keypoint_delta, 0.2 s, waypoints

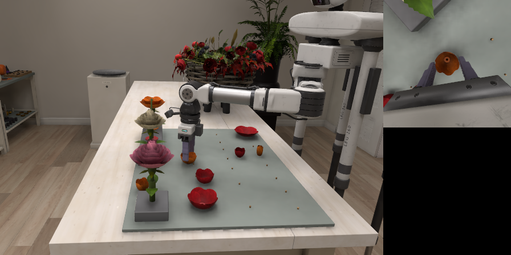R 5 432 945, 0 100 1, 28 -1 96, 56. Base. Camera 1381, 1 33 94, 100 -4 0

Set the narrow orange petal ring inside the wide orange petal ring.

R497475505501500505498500496 B500500500
